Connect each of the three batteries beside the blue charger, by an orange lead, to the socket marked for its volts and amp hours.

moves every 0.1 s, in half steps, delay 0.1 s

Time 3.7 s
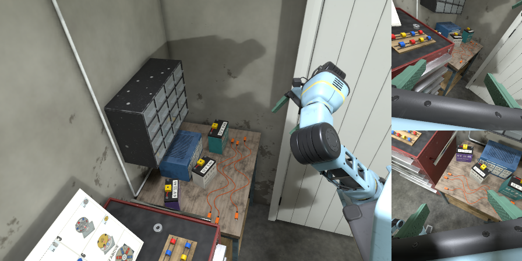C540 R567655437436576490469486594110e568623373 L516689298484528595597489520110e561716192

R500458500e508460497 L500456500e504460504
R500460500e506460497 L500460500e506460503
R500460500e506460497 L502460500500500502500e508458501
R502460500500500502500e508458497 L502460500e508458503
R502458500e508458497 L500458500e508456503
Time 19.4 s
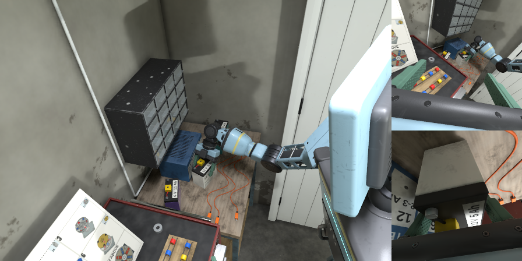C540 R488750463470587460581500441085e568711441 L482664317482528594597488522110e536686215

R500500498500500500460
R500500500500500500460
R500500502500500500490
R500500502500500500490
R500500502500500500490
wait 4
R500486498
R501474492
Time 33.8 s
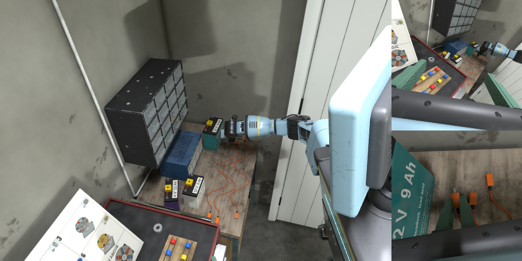C540 R531755523505583556600497495013e597691466 L482664317482528594597488522110e536687215

R474484461500462496500
R472486463502462496500
R468488464502464496500
R466490464502464496500
R464490464502462496500
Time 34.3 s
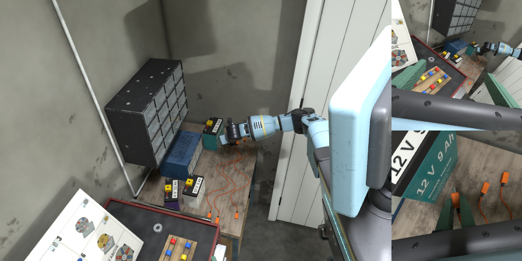C540 R523751512488582556595493530013e602684469 L482664317482528594597488522110e536687215

R461492466500462496500
R461492466500462496500
R459492467502462496500
R459494467502462496500
R457496467502462498500e492504499
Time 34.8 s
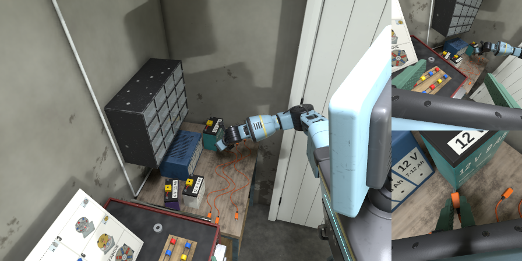C540 R512749502472582551578488562013e601681470 L482664317482528594597488522110e536687215

R457496469500462496500e490506497
R457498469500462496500
R455498471502462496500
R457506473502462496500
R456506477502464498500
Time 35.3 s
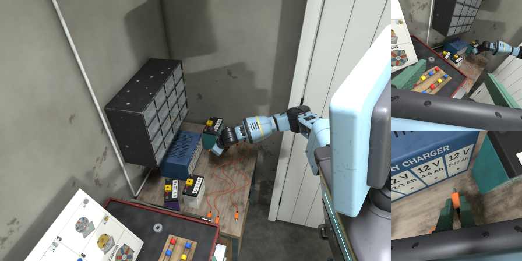C540 R500748494459582539550484585013e598682470 L482664317482528594597488522110e536686215

R461514486500470498500
R469524493500478498500
R478532500
R486538500
R494524501500500500500
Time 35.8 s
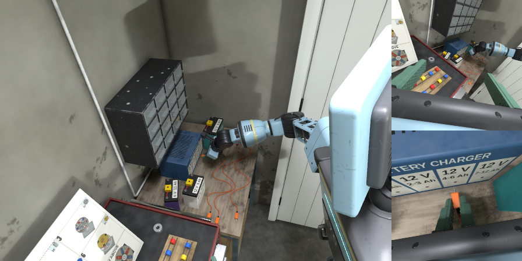C540 R491756492453583531531483593013e591689466 L482664317482528594597488522110e536686215

hold
hold
R500500500
R498500502
R495502508
R492502515
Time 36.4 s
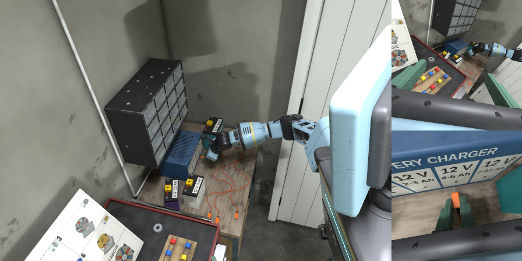C540 R491757492453583531531483593013e590690466 L482664317482528594597488522110e536686215

R495502512
hold
R500500500
hold
hold
R498500502
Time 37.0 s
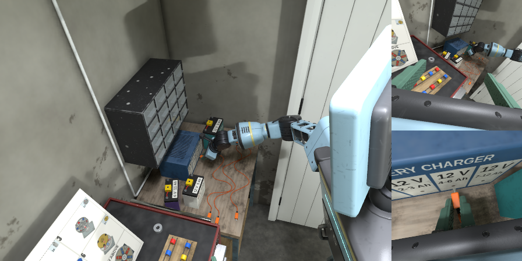C540 R490757494453583531531483593013e589690465 L482664317482528594597488522110e536686215

R494500503
R490500503
R488500503
R485500506
R483500508
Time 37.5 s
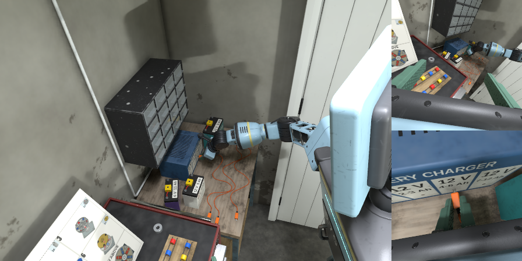C540 R488757494454583531531483593013e587691464 L482664317482528594597488522110e536686215

R479500508
R477500510
R481500508
hold
R483500508
hold
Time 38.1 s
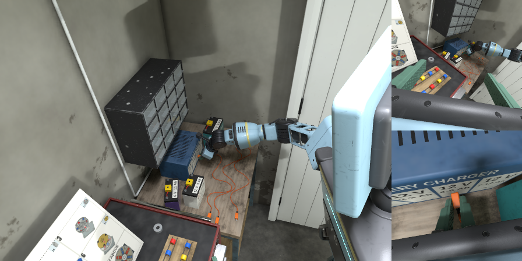C540 R486757495455584531531483593013e584692463 L482664317482528594597488522110e536686215

hold
R489502505
R496502504
R498502502
R500502502
hold
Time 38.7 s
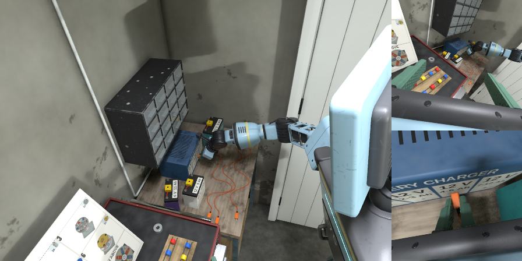C540 R486757495454583531531483593013e585692464 L482664317482528594597488522110e536686215

hold
R500502502500500500513
hold
hold
hold
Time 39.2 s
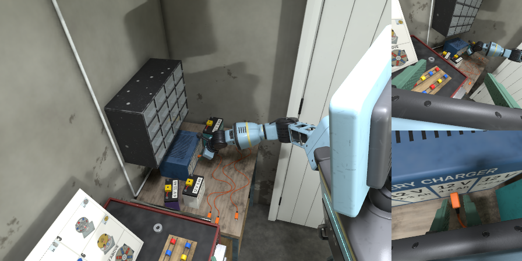C540 R487757495454583531531483593026e585692464 L482664317482528594597488522110e536686215

R505488494
R515468488
R525456489500506502500e534476520
R531458495500520502500
R536468506498530502500
